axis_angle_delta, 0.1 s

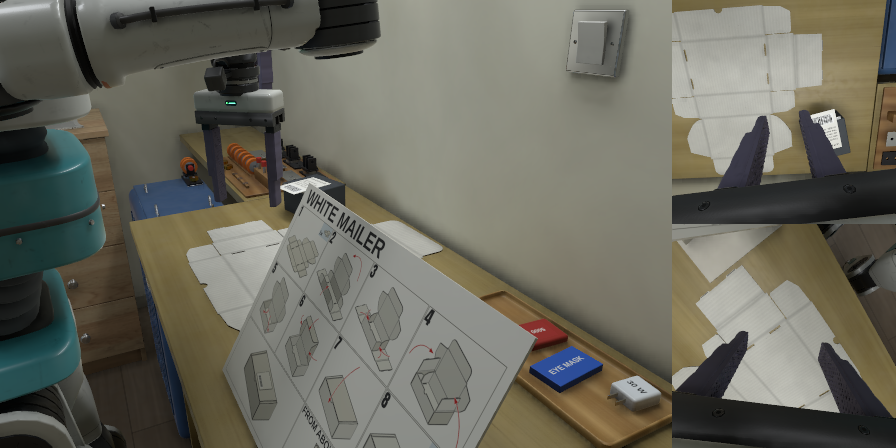R 361 -8 210, 0 0 -100, -66 75 0, 87. L 514 259 316, 0 0 -100, 0 100 0, 38. Base. Camera 63 -790 494, 47 80 -38, 86 -52 -3

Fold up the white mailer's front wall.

right position: -2.2 3.2 -4.2; rotation: 0.00 0.00 1.00 14.0; gripper: 4.7
left rotation: -0.94 -0.27 -0.23 0.1; gripper: 0.0
base: 0.0 0.0 0.0
